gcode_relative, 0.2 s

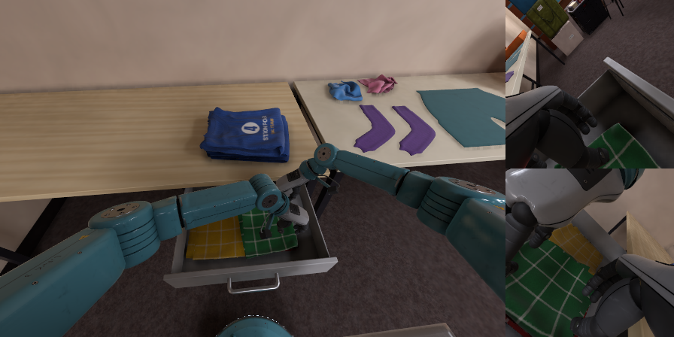R 514 -151 746, 0 7 -100, 1 100 7, 34, tips 15 22 124, 21 71 125, 4 71 125. L 399 -149 747, 0 7 -100, 1 100 7, 34, tips 15 -23 125, 21 -71 125, 4 -71 125. Base. Head -6 49. Camera 158 -8 1329, 66 -7 -75, -10 -99 0

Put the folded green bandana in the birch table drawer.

T1 G91 G1 X0.0 Y1.7 Z4.7 A-1.0 B-0.4 C0.0 S33.8
T2 G91 G1 X0.3 Y1.6 Z4.2 A-1.0 B-0.2 C0.0 S33.5
